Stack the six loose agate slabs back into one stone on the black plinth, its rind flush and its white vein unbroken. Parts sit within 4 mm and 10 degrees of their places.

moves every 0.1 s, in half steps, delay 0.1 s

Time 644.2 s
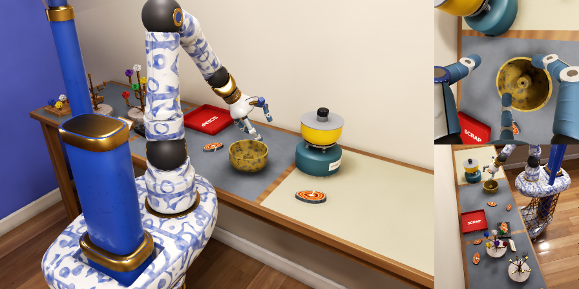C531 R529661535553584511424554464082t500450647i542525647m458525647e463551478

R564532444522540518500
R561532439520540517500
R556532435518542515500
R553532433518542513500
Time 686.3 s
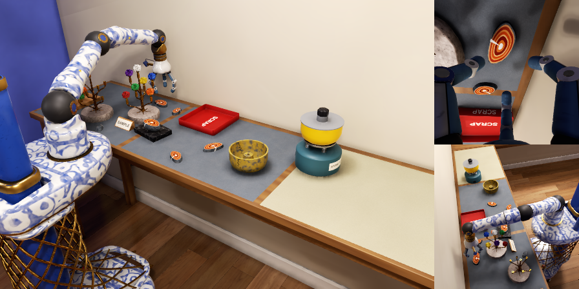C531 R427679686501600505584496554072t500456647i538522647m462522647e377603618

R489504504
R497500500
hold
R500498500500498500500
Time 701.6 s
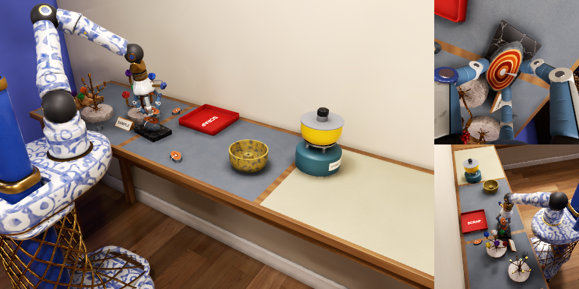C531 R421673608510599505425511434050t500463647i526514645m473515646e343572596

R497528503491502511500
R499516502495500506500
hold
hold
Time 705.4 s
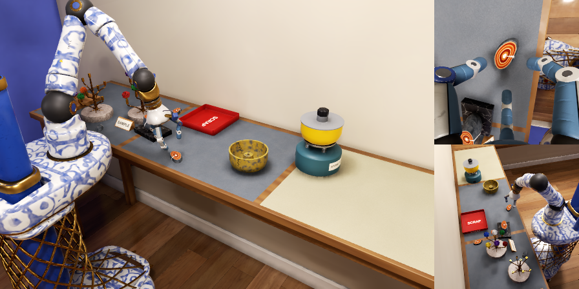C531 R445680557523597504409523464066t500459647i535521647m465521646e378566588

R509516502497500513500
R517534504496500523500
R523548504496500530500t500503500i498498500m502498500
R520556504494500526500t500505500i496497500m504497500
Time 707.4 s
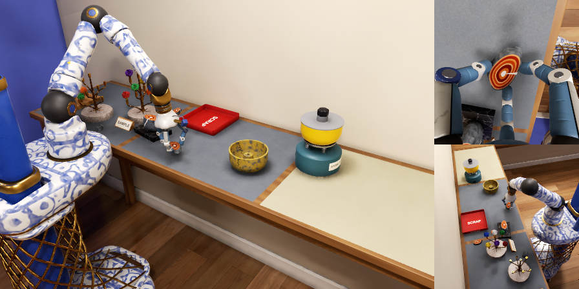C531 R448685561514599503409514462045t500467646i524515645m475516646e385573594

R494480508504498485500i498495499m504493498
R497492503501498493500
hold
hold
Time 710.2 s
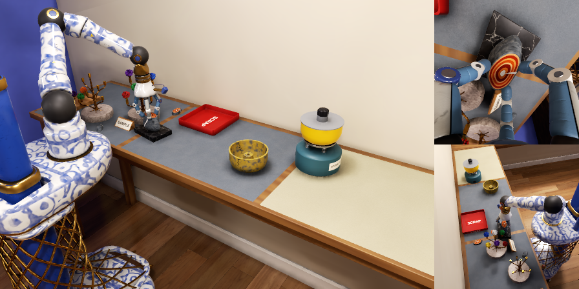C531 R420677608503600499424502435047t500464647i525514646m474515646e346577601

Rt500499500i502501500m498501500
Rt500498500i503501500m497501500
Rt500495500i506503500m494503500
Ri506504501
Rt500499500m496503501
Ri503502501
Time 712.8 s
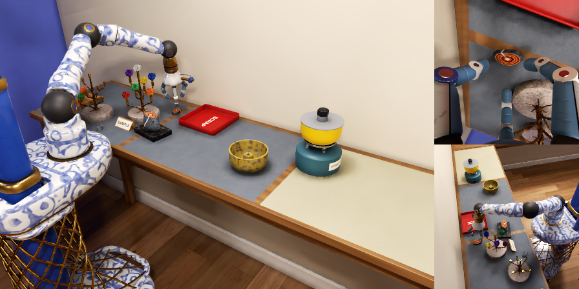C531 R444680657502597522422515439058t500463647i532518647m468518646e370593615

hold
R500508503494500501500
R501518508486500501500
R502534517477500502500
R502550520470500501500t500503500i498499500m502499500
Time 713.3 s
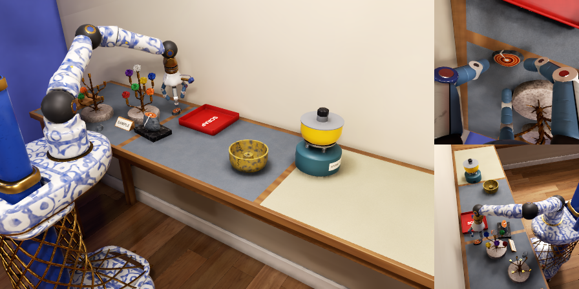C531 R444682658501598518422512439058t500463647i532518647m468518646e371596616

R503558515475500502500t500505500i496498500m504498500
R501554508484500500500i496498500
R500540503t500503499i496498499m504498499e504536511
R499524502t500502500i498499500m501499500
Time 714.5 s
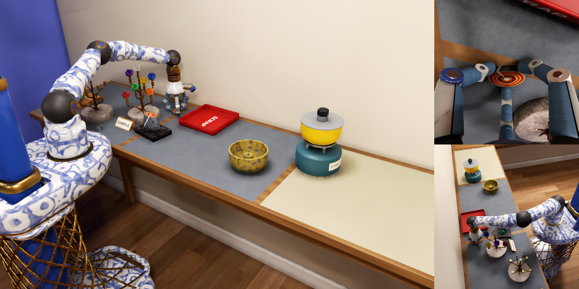C531 R444697661500600499422500437040t500473646i524513646m475514646e376613621

R504462485509488492500t500504499
R507454472517478486500i493499498
R510446459524470478500
R512446451526464472500
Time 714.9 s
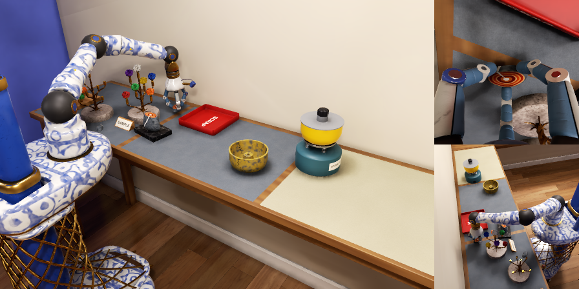C531 R445689658505600507428508431038t500474646i523512646m474515646e371604619

R508452452523466472500e462418458
R508462460518472476500
R507474472511480481500i493500499m509494497
R504484483506488487500
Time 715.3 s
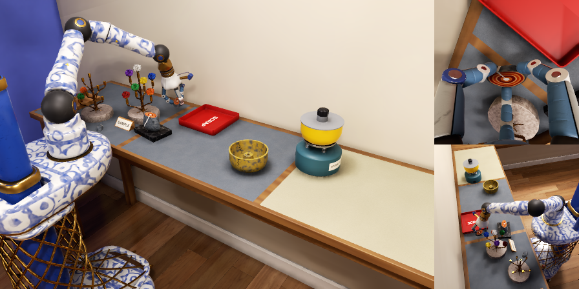C531 R448679649521594527451534420038t500474646i523512646m474515646e364586610

R501492493502494494500
hold
hold
hold
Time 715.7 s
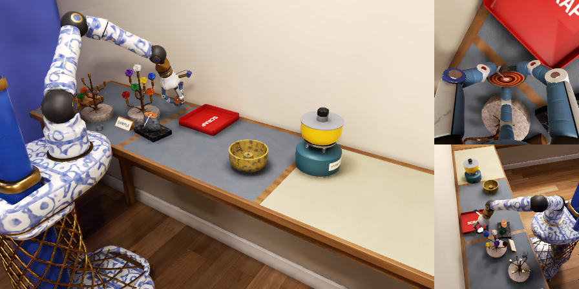C531 R448677647524592531458539418038t500474646i523513646m474514647e363582607

R500498497498494499500
R499496492497486495500
R497492485493474489500
R495490481489460485500
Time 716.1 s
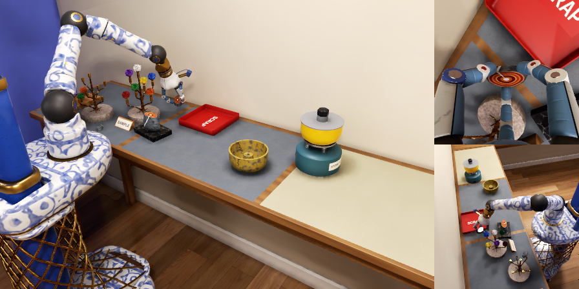C531 R448676645525592531465538414038t500474646i523513646m474514647e363581607

R496488473485448480500
R496486468484442476500t500503499i493501498m511495496
R494484466482438475500e499470470
R493486468481436476500e499472470
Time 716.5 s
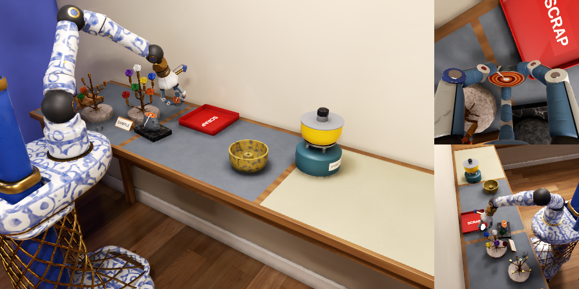C531 R447674639526591531507530405038t500474646i522513646m474514647e363575601

R491488470479436478500e501470467
R490486468479436478500e502470463
R489486470479436478500e502470463
R487486471481436479500e502472463
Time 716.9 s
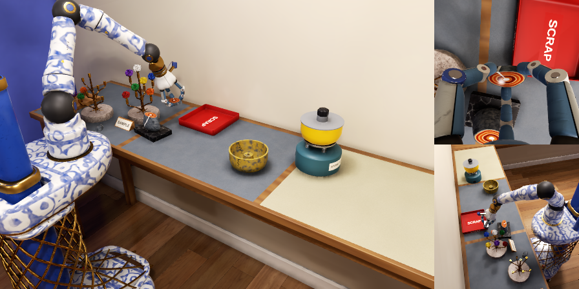C531 R445671634527591530550513415038t500474646i522513646m474514647e364568594

R486488473480436481500e503474461
R483490473478436479500e502476460
R482492475479436478500e500476459
R481492479481436479500e502476460
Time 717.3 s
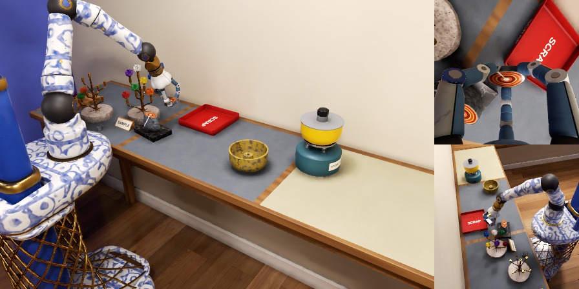C531 R442668627527592529588489454038t500474646i522513646m474514647e364562585

R480494481482436478500e503478459
R480494481481434476500
R480494481481434476500
R481496482481436476500
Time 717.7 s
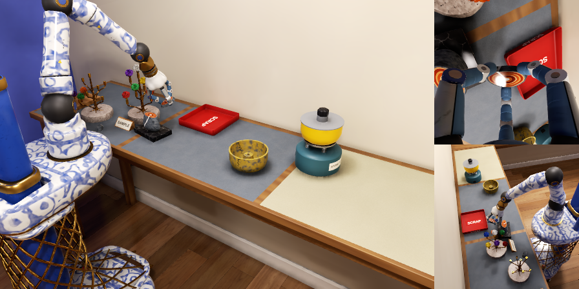C531 R438667623528591530596472497038t500474646i522513646m474514647e365557575

R480496483479436478500
R477496484478436479500
R477494484477436481500
R478494482474436484500
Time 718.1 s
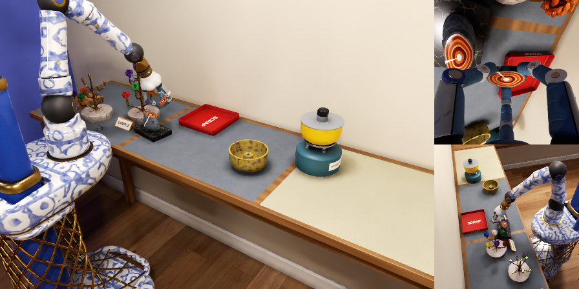C531 R433666619528591530579460547038t500474646i522513646m474514647e365554567

R480492481475436487500
R480492481474436491500
R478492479471436494500
R477494481471438497500
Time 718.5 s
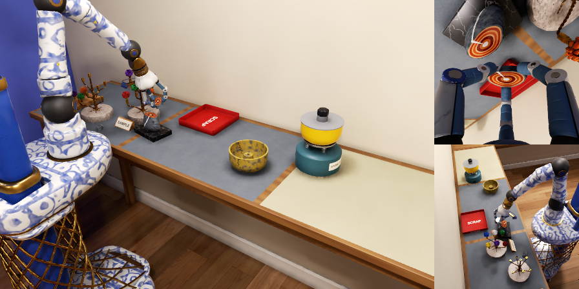C531 R427664615523594524536469588038t500474646i522513646m474514647e365552560

R477498481470438501500
R480504481471438507500
R483518483471448513500
R486530489473462517500t500502499i494500498m512496496e506518562
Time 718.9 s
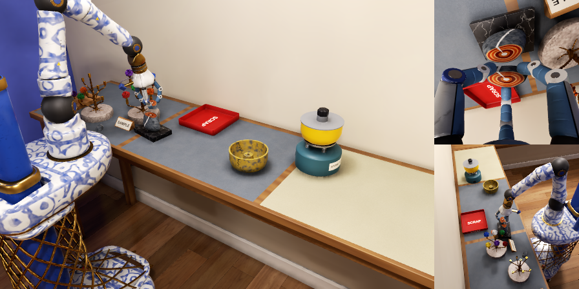C531 R422665610511599511491490599039t500474646i522513646m474514647e366552560

R489534494480478515500e506520562
R494530498488492511500
R498520499492498506500m511495496
R501510498
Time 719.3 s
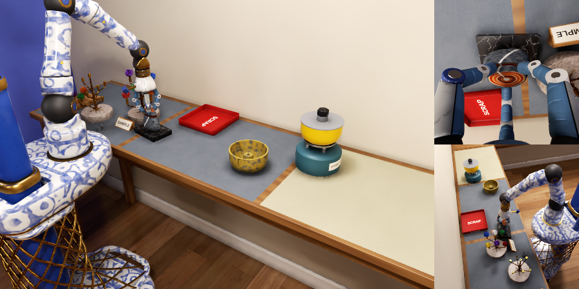C531 R420671608501600499478501598039t500475646i523513646m474515647e368556572

R500504500499500502500
hold
hold
hold
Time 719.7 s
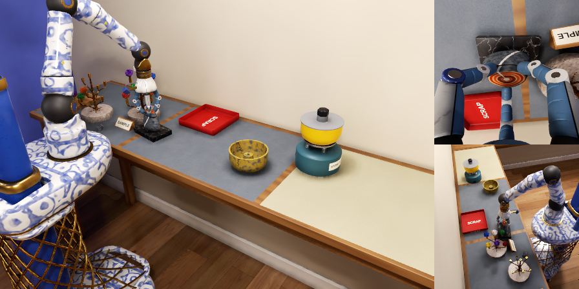C531 R420673608500600497478502597039t500475646i523513646m474515647e368557575

R501504498501500498500
R501508498t500501500i495500498m508496497
R501506498i498500499m503499499
Rt500499500i501500500m499500500
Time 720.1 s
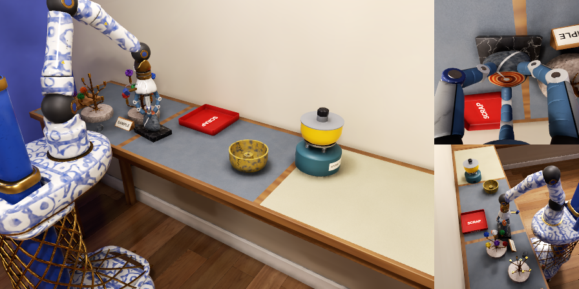C531 R420674608500600498478502597039t500474646i523513646m474515647e369557575

Ri501501500m499501500
Rt500498500i502501500m499501500
Rt500497500i502502500m498501500
Rt500494500i505504500m496502500
Rm497501500
R500500500t500496501m499500500
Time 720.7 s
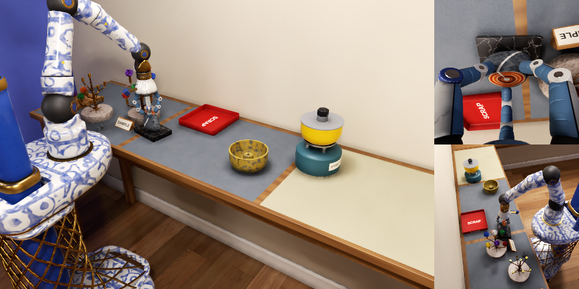C531 R420674608500600498478502597045t500471646i526515646m471517647e369558575

hold
R500498500t500498501
R500490500501500498500t500499500
R498480499504498498500
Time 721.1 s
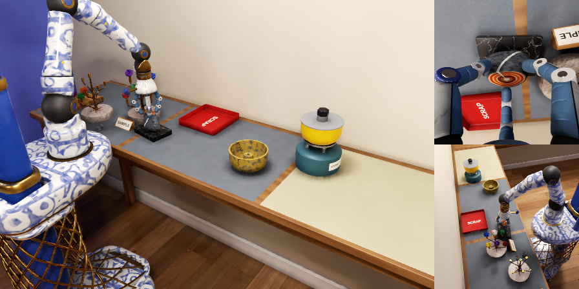C531 R421674608500600498478502597053t500466647i529518646m470517647e369558575

R488464498509492495500
R476450501515484489500
R452454502520472483500
R435468503524460481500
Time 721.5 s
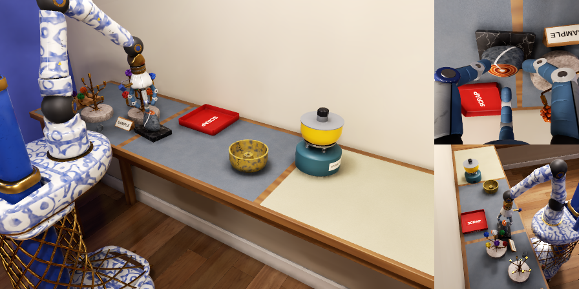C531 R417665608507600507469495595053t500465647i529518646m470517647e366553563

R424484510517450483500
R421496517510446485500
R421506526502444488500
R425514528496444492500t500503500i499499501m503499500
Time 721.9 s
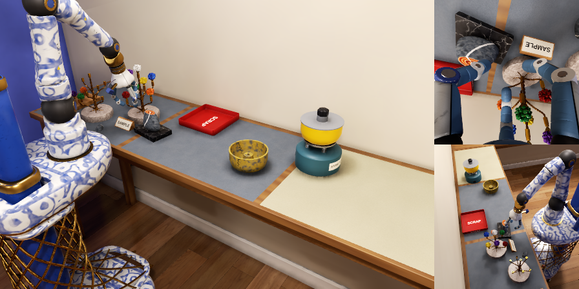C531 R403662611513597522439491579053t500465647i529518646m470517647e366550541

R426522530494444495500t500505500i497498501m505498500
R425526528493446496500i496497500
R426530527493446496500t500503499i496497499m504498499
R424532526494446498500t500506498i492495497m508495497
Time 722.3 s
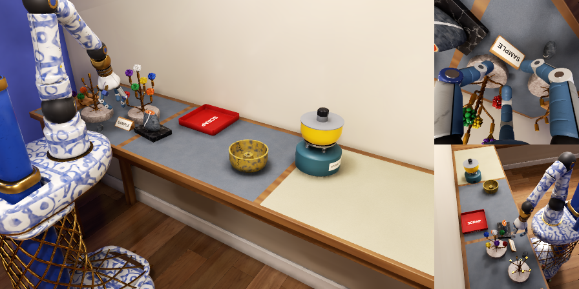C531 R386667617509597522412498547046t500470647i527516647m473516647e364550546

R422534521493446499500t500501500i499500500m500499500
R423536514490448500500t500499501m498501501
R430534509489454501500
R441530508490462502500
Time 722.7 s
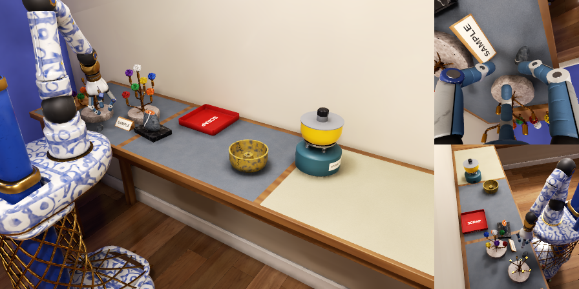C531 R368675622502598517400502504041t500472646i524514646m475514646e358551557

R459520505493474502500t500499500i501500500
R475512502496484502500
R489504501
hold
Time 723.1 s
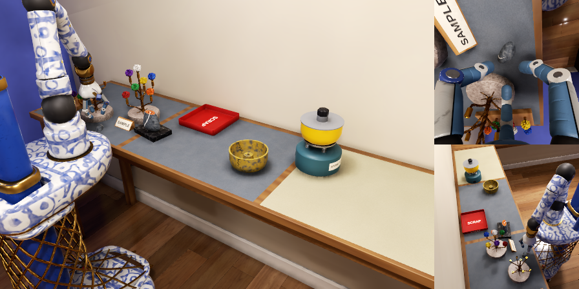C531 R360679623499599513401501487043t500471647i525515646m475515647e355553564

R501500498500500500500
hold
hold
R500508503497500500500
R499520504493500499500
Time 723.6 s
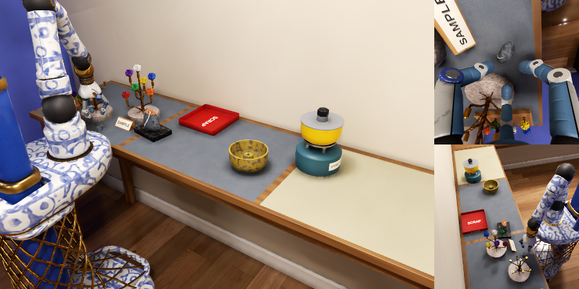C531 R359680623499599512401500486043t500471647i525515646m475515647e355553564

R500540510486500498500e474522559
R498554512481500497500t500503500i498499500m503499500
R500558510486500498500t500502499m502499499
R499552504493500499500t500505499i494496498m507496498
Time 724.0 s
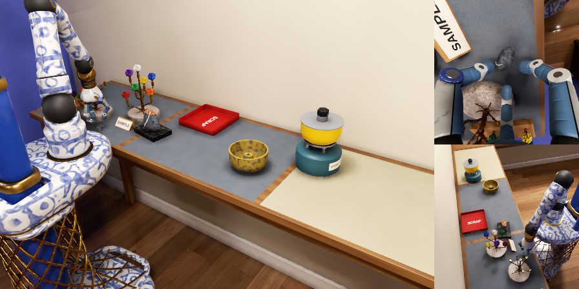C531 R359687624500600503401500486042t500471646i525515646m475514647e350558576

R500536500t500503500i497498500m502498500
R500520500t500502500i497498499m503498499
R500508500t500500501i500500501m500500501
hold
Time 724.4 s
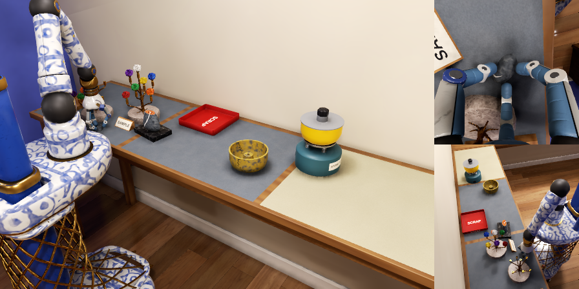C531 R359696625500600499401500486033t500475646i521512646m479512646e349563585

Rt500503499i496498499m504498499
Rt500502500i499500500m501499500
Rt500502499i498499499m502499499
Rt500504499i495497498m505497498
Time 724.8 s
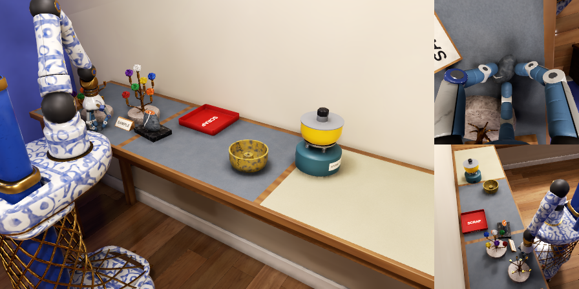C531 R359696625500600499401500486029t500477646i519511646m481511646e349563585

Rt500505498i494496497m506496497
Ri495497498m505497498
R494500498500492500500
R484500494500484500500t500504499
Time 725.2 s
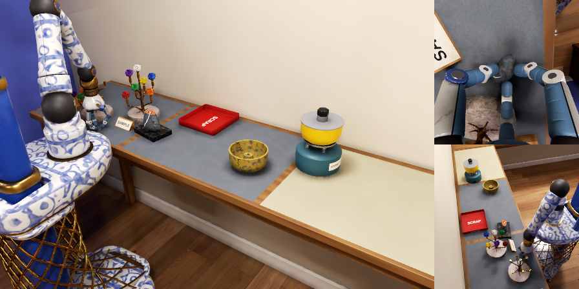C531 R359696625500600499401500485026t500478646i517511645m483510645e349563585

R469500490500468500500
R456500484500454500500
R444500480500442500500
R437500479500436500500
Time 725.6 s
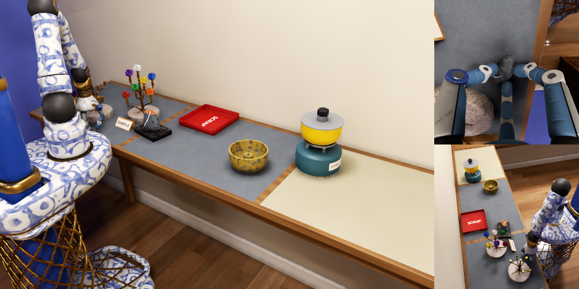C531 R352696622500600499409500458025t500477646i517511645m484510645e348562583

R441502480500440500500
R452502483500448500500
R466500488500464500500e487500494
R478500492499478502500e490500497
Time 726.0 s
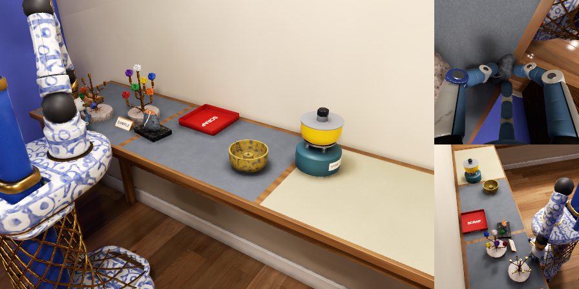C531 R340696618501600499434500425025t500477646i517510645m484510644e346561581

R490500497499490502500
hold
hold
R498502499508502494500t500502499i499499499m501499499
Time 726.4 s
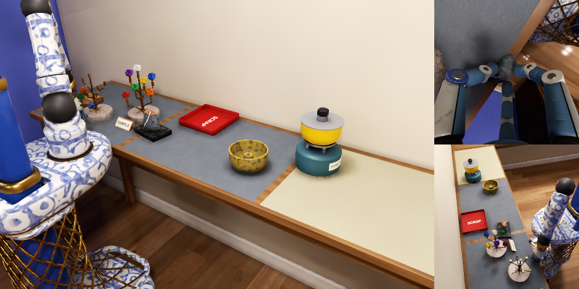C531 R338696617500600499440499420024t500477646i516510645m485510644e344561580

R500504497516502487500t500499500i500499500m499500500
R498506496519502487500i501500500m499500500
R498506499517502488500t500501500i503500502m497500502
R500504500512502492500t500505499i498498500m501498500
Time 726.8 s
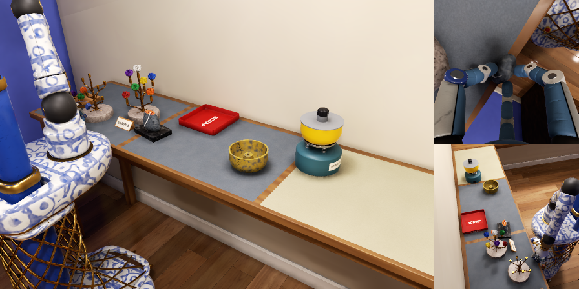C531 R338696617508599509439512421027t500476646i517511645m484511644e338561576

R500502500t500506498i496496499m503496499
R502492501
R505482504502502501500
R518476515505510507500t500505499i496496498m504497499
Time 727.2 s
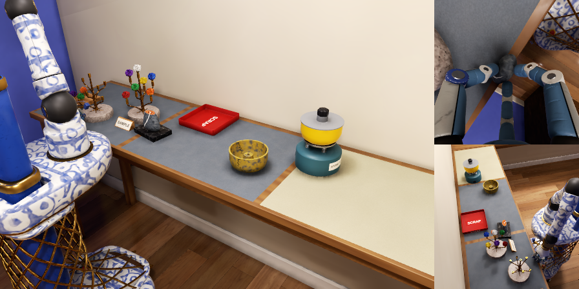C531 R338696617511599513439517422025t500478646i517511646m484511645e335560573

R532476527508520515500t500503499i497498498m503498499
R539478535509526520500t500503499i497498499m503498499
R533484530507522516500t500497502i505503503m495503503
R516492516
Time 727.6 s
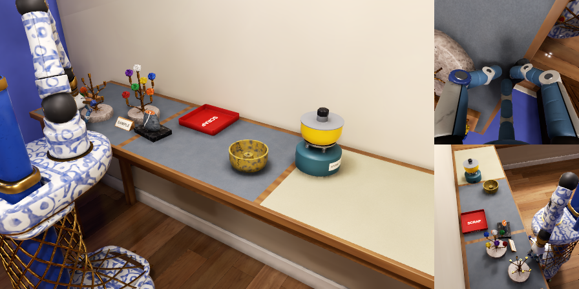C531 R344691623502598518427513433014t500483644i512507643m488507644e345557573

R502498504502502501500t500496502
hold
hold
R494500495498496496500t500496500i503502500m497502500
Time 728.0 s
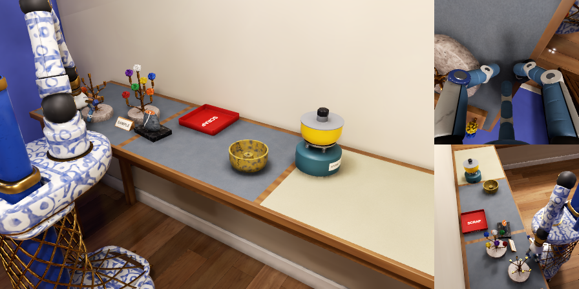C531 R345690624500598519425513435025t500479647i518510647m482510647e348557573

R485500487496490492500t500493500i506504500m493504500
R474500475494480485500
R467504468493476481500m496502500
R472518474493480486500
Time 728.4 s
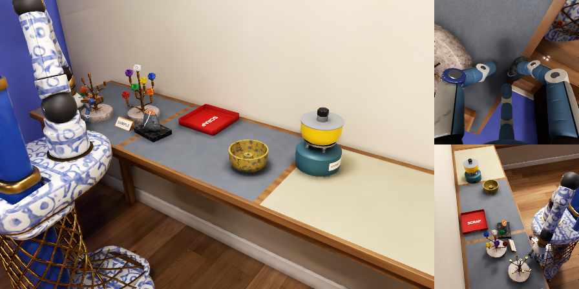C531 R341690621507599516433516427038t500473647i523513647m477514647e343557571

R482532485495488491500
R492532494
R497524497t500503500i498498500m503498500
R501512498t500505500i496497500m505497500
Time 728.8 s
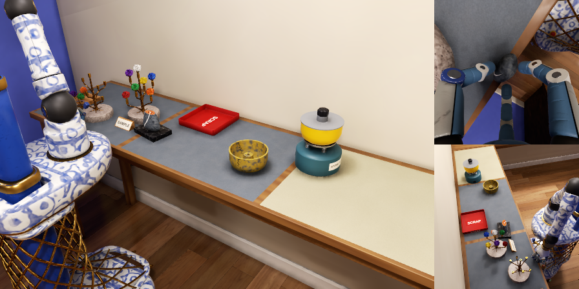C531 R338696618512598514440518422040t500472647i524514647m476514647e334560573

Rt500505500i496497500m505497500
Rt500501500i499500500m502499500
Rt500504498i496498498m505497497
Rt500506497i493496496m508496496
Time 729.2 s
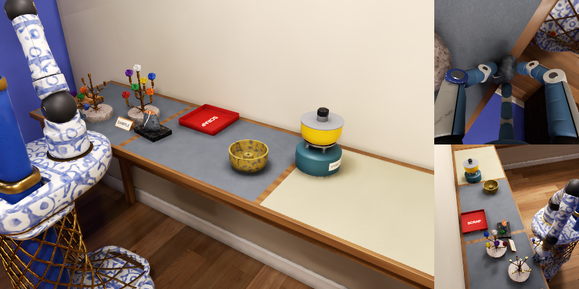C531 R338697617511598514440518422033t500475647i521512647m479512647e334561574

Rm507496497
Rt500506498i495496498m505496498
Rt500506498m503496499
Ri497496499
hold
